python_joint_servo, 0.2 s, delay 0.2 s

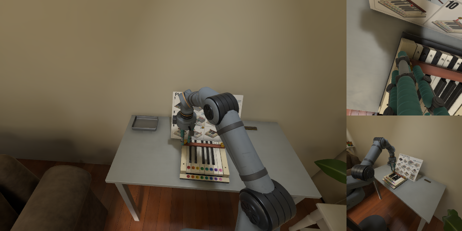R joints 23 -51 53 71 -18 64 -49, 616 158 80, 1 0 -100, 87 -50 1, 31. Torso joints 738. Base. Camera 24 176 799, 74 6 -67, 8 -100 0
arm.servo_j([0.396, -0.887, 0.932, 1.243, -0.311, 1.125, -0.861])
arm.gripper.move(0.031)
torso.move(0.738)
base.move(0.000, 0.000, 0.000)

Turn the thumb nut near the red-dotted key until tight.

arm.servo_j([0.408, -0.900, 0.939, 1.231, -0.313, 1.132, -1.799])
